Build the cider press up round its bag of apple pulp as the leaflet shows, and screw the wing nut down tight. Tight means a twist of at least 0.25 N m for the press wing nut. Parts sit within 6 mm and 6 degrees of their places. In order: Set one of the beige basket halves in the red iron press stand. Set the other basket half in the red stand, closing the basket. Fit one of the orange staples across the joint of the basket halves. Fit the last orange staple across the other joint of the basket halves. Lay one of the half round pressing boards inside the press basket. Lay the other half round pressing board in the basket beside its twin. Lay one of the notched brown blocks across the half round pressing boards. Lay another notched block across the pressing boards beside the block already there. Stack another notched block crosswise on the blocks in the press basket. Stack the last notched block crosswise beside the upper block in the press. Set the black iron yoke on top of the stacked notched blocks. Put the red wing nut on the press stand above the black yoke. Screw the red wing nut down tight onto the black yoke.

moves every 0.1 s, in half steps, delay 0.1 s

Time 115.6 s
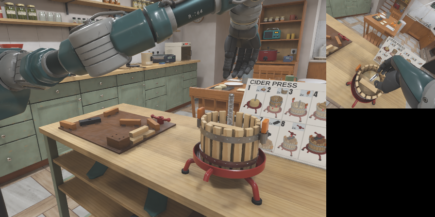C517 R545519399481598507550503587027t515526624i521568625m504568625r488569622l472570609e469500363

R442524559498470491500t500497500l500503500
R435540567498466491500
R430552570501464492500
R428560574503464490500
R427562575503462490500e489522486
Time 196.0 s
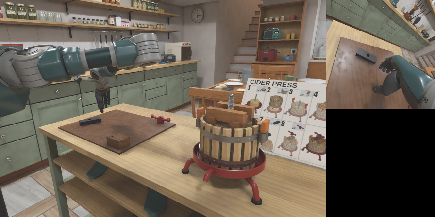C517 R417576513502600500463500593054t515512625i521581626m504581626r488581621l473584609e485504433

R408528567501480502500e454504612
R414530562501482502500e452512599
R428530554501484502500e453516583
R449528539501490502500e467516555
R471524522501494502500e482516529
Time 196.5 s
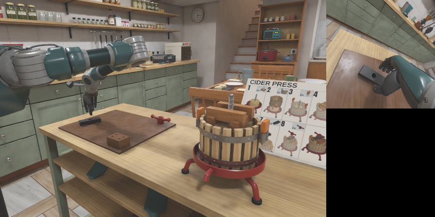C517 R396584528501600499448501585054t515512625i521581626m504581626r488581621l473584609e473505461

R489516508e492512513
hold
hold
hold
hold
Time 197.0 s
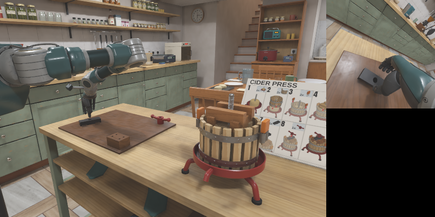C517 R394587530500600500447500585054t515512625i521581626m504581626r488581621l473584609e471507466

R500510497
R502522496t500502500i500498500m500498500r500498500l500498500
R502536496t501506499
R502540496t500501500l500499500
R500536497
R499524498t500502500i500497499m500497499r500498500l500498500
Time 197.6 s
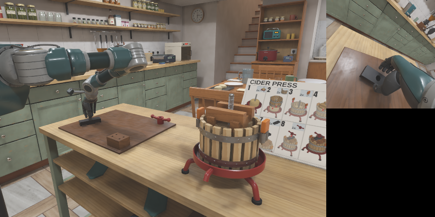C517 R395593530500600500447500585049t515516624i521580626m504579626r488580621l473582609e471511466

R497510500t500505500i500495500m500494500r500495500l500496500
Ri500495500
Rt500504500i500495500m500495500r500495500l500496500
Rt500501500i500494500m500494500r500496500l500496500
Rt500499500i500495500m500494500r500496500l500496500
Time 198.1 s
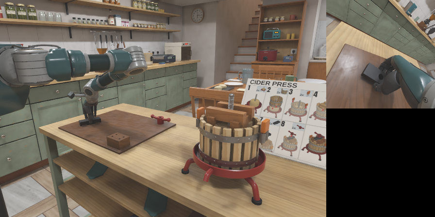C517 R395597530500600500447500585040t515519624i521574626m504573626r488574621l473577609e471514466

Rt500501500i500499500m500499500r500495500l500495500
Rt501510499i500497499m501499499r500494500l500494500
Rt501519496i500493498m501497498r500497500
Rt502523494i500490497m500494497
R499496498m500494498r500496499
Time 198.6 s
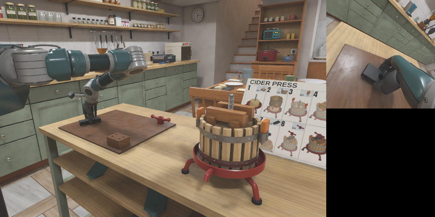C517 R395597530500600500447500585036t515520625i521571625m504571625r487570622l473569609e471514466

R499476498500502500500t501522494i500488497m500493498l500498500
R504454495502504499500t501521495e508470487
R522434483503514500500t500521495e522462466
R550428467500524500500
R575434456500534500500
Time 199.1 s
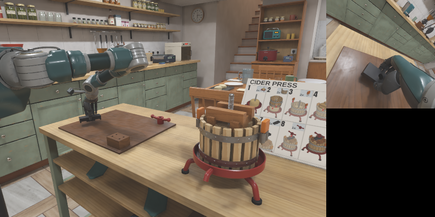C517 R397590529500600500450500587035t516521624i521571625m504571625r487570622l473567609e473510463

R590454447500542500500
R596460445500544500500
R595460443500544500500e538496388
R593460445500546500500e528498391
R595462443499546498500e523502388
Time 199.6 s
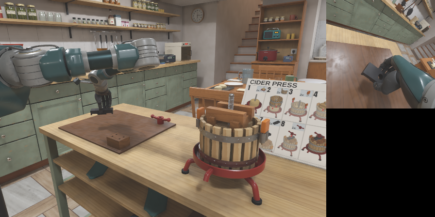C517 R420578516500600501483499599035t516521624i521571625m504571625r487570622l473567609e485507437

R596460445499546498500
R596460445499544498500
R595460443500544500500t499522495r501496499
R597460442500546500500
R595460441497546500500
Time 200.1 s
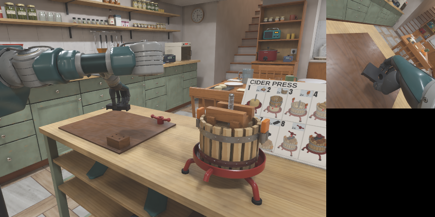C517 R446568502500600501524499597035t516521624i521571625m504571625r487570622l473567609e488510409

R594460442499544498500
R593460440499544498500
R592460436499546498500e477532427
R591460434499546498500e476538435
R587460432500546500500
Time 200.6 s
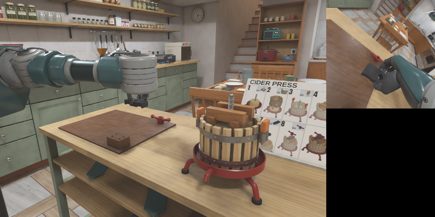C517 R470559486500600501560499580035t516521625i521571625m504571625r488570622l473567609e483518387

R585460431500546500500
R583460427499546498500
R582460426499544498500
R581458424499544498500e481522472
R580458420497546500500e485520476
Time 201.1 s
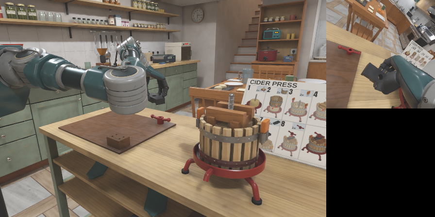C517 R493550468500600502587499550035t516521625i521571625m504571625r488570622l473567609e477525374

R577458419497546500500e487516480
R576460418499546498500e488510481
R575458416499546498500e491508484
R573458415499546498500
R573458415499544498500e494484485
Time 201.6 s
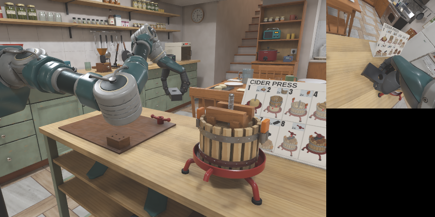C517 R513541447501600501599499511035t516521625i521571625m504571625r488570622l473567609e474529369

R572458413499544498500e494466482
R572456413499546498500e494450479
R572456413499546498500t498522494i499489498m500494499e498446487
R573458415499546498500e501448494
R573458417499546498500e508462507
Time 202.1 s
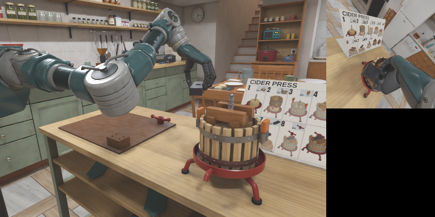C517 R532532425501600501596500471035t515521625i521571625m504571625r488570622l473567609e472521365

R570460420499544498500
R561470429499538498500
R548484444499530498500
R528498467499518498500
R512506486499508498500
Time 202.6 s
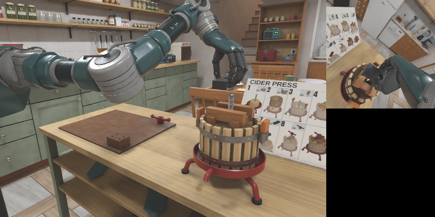C517 R549525406501600501580500440035t514521625i520571625m504571626r488570622l473567609e474514368

R502504499
hold
hold
hold
R496500501
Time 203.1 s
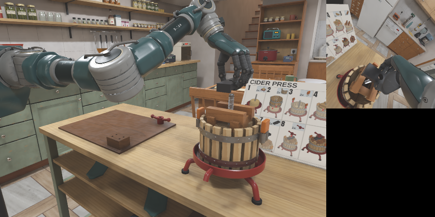C517 R551526404502600500577499437035t514521625i520571626m504571626r488570622l473567609e474514368

R496506501498498501500
R497512500
R498516501500498503500t500522494r500495498
R498522501
R497524500
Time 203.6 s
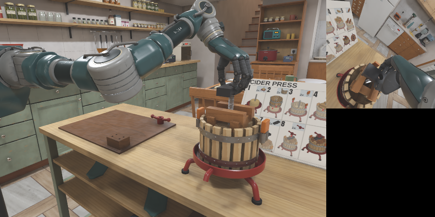C517 R551530404500600500578500438035t515521625i520571626m504571626r488570621l473567609e474514367

R494530499
R496534501
R497534500
R497528500
R497518500
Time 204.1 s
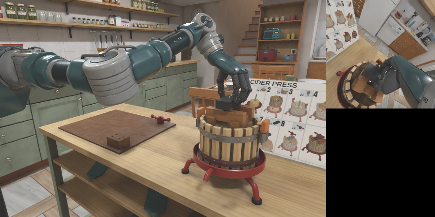C517 R551540404500600500578500438035t515521624i520571626m504571626r488570621l473567609e472515364

R497510500
R497502500
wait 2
R497502500t500511498i500494499m500497499r500498500
Rt500501500i500500501m500500501r500500501
Rt500499500i500501500m500501500r500501500l500501500
Rt500499500i500501500m500502500r500502500l500502500
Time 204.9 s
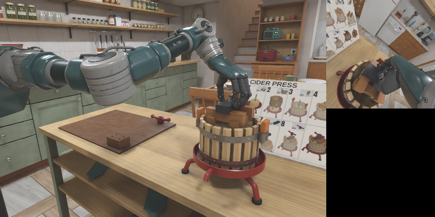C517 R551542404500600500578500438036t515520625i520572626m503571626r487571622l473567609e471516364

Rt500498499i500502499m500502499r500502499l500503500
Rt500498500i500503500m500503500r500503500l500504500
Rt500495500i500506500m500506500r500506500l500511500
Rt500497500l500511500
hold
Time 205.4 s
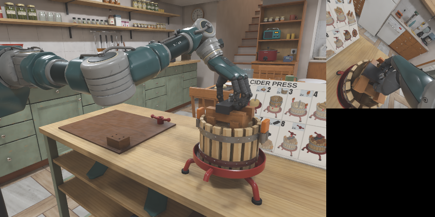C517 R551542404500600500578500438044t515516624i520576626m503576626r487575621l473574610e471516364

Ri501500500
R496486501m501500499r500501500l499500500
R496464501
R496440505499498498500e514498519
R494424512500496500500
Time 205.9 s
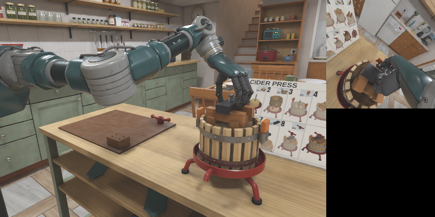C517 R551539404500600500578500438049t515515624i521578626m504579625r487579621l472581609e472515364

R488426524500492500500i500501499m500501500r500501500l500501500
R481444537500486500500
R473472553500480500500i500501500
R466500568500474500500
R460522580500470500500
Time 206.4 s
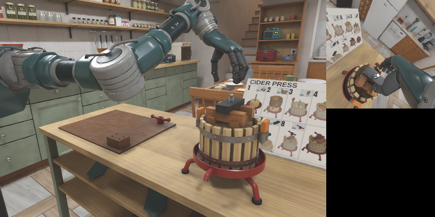C517 R548525411500600500584500446050t515515624i521579625m504580625r487580621l472581609e475514369

R457538590500466500500
R454544595500464500500
R454546595500464500500
R454548595500464500500
R452548596501464502500
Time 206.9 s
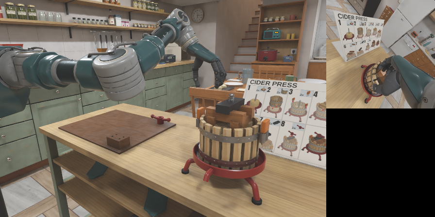C517 R537534434501600499596499473050t515515624i521579625m504580625r487580621l472581609e476514370

R453548598501464502500
R454546595503464500500
R454546595502464499500
R454546595500464500500
R452548596500464500500
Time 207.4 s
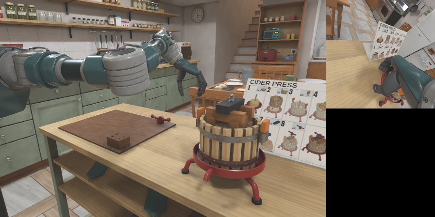C517 R526546458500600500600500504050t515515624i521579625m504580625r487580621l472581609e479514377

R454548595503464500500
R454546595503464500500
R454546595500464500500
R454546595500464500500
R454546595502464499500
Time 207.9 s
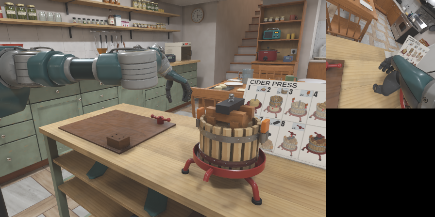C517 R514559483500600500593500536050t515515624i521579625m504580625r487580621l472581609e485514390

R454546592502464499500e513504563
R454546592502464499500e512504569
R454546592502464499500e510506573
R453546593500464500500e505512576
R456544588501468502500e501512572
